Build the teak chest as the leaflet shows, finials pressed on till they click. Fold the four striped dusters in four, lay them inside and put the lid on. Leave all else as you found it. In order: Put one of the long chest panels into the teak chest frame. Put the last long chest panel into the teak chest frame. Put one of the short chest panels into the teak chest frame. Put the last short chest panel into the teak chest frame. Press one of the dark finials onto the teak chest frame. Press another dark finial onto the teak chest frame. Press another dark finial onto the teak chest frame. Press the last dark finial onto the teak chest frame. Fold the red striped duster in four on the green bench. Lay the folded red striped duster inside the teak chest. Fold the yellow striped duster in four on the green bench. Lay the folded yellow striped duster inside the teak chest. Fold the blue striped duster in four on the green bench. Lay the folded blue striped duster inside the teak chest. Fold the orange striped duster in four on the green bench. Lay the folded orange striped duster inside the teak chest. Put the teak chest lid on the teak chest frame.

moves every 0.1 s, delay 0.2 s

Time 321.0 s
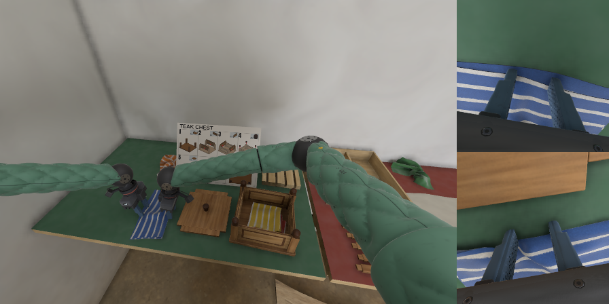C537 R435677378487599502492501400041e563587367 L404677380517599498512500599038e326556298

R501499499500500500490 L501500498500500500490
L501500498500500500490
R501499500500500501503
R501499499500500501494 L500500499500501500495
R501499499500500500490
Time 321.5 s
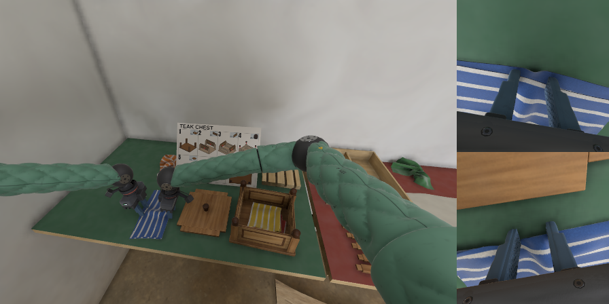C537 R435677378487599501492500400032e564587367 L405677380517599498512500599031e326556298

hold
R501499500500500500503
R501499500500500500495 L501500498500499500492
hold
hold
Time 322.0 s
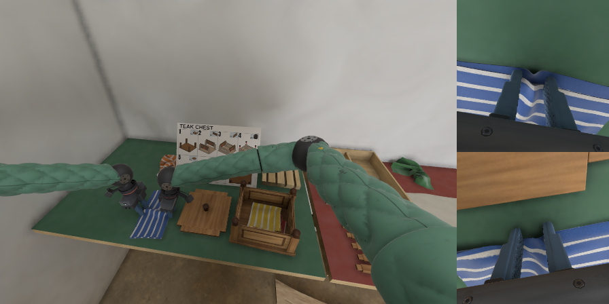C537 R435677378486599501492500400027e564587367 L404677380517598498512500599019e325556298

hold
R501499499501500500491 L501500499500500501493
hold
R501499498500500500503
R501499498500500500497 L501500498500501500495
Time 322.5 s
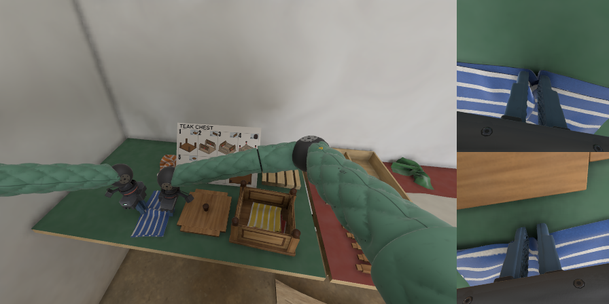C537 R435677378486599502492501400011e564587367 L404677380517599498512500599012e326556298

hold
L501500498500500500504
hold
hold
R501499500500500500495 L501500499500500500495
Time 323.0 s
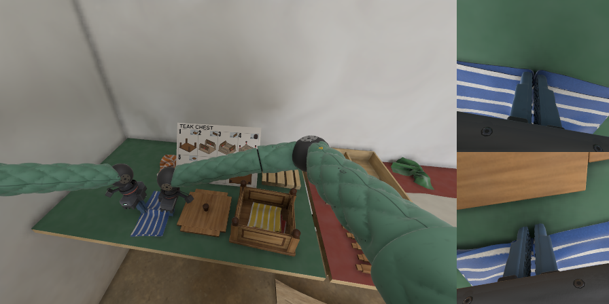C537 R435677377486599502492501400006e564587367 L404677380517599498512500599004e326556298

hold
hold
R501499499
hold
hold
